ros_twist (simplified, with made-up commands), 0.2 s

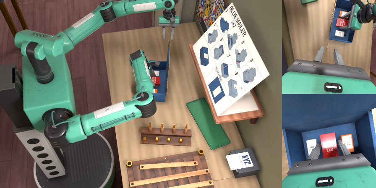R 607 115 910, 40 -12 -91, -31 -95 -1, 62. L 728 256 1096, -8 -29 -95, -95 30 -1, 35. Base. Camera 291 -955 2373, 12 55 -82, 97 -23 -1

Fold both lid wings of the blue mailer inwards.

right_twist: {linear: {x: -0.019, y: 0.007, z: 0.073}, angular: {x: 0.00, y: 0.00, z: 0.00}}
right_gripper: {position: 0.062}
left_twist: {linear: {x: 0.000, y: 0.000, z: 0.000}, angular: {x: 0.00, y: 0.00, z: 0.00}}
left_gripper: {position: 0.035}
cmd_vel: {linear: {x: 0.000, y: 0.000}, angular: {z: 0.00}}
